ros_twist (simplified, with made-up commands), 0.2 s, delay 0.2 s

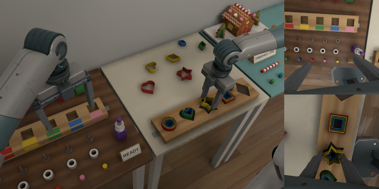R 433 -312 63, 0 0 -100, -98 20 0, 55. L 594 195 253, 0 0 -100, 0 -100 0, 128. Base. Camera 147 314 865, 47 -42 -78, -65 -76 2

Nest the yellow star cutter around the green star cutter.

right_twist: {linear: {x: -0.004, y: -0.001, z: -0.020}, angular: {x: 0.00, y: 0.00, z: 0.00}}
right_gripper: {position: 0.053}
left_twist: {linear: {x: 0.000, y: 0.000, z: 0.000}, angular: {x: 0.00, y: 0.00, z: 0.00}}
left_gripper: {position: 0.128}
cmd_vel: {linear: {x: 0.000, y: 0.000}, angular: {z: 0.00}}
